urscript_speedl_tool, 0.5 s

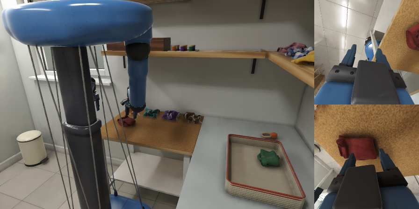R -221 604 1393, -12 99 8, 82 14 -55, 72. L -522 552 1426, 0 100 0, 97 0 -24, 60. Base. Camera 1460, -1 35 94, 100 2 0

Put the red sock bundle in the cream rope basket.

speedl(in_tool([-0.009, -0.007, 0.082, 0.00, 0.00, 0.00]), a=5) # right
rq_move(48) # right
speedl(in_tool([0.000, 0.000, 0.000, 0.00, 0.00, 0.00]), a=5) # left
rq_move(92) # left
set_base([0.000, 0.000, 0.000])
